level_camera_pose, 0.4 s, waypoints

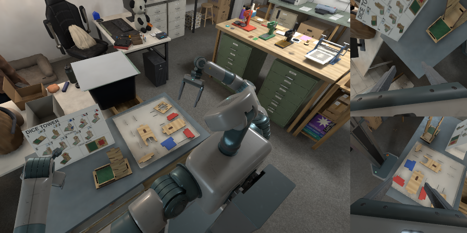R 92 822 864, -27 88 -40, -83 0 56, 111. L -528 786 302, -40 90 16, 91 41 -4, 90. Base. Camera 1087, 1 75 66, 100 -2 0
R523706466473588460417500556111 L368696326460590516591541496090 B500500500

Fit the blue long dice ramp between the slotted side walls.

R503727449499581442401506509111 L368697326460590516591541496090
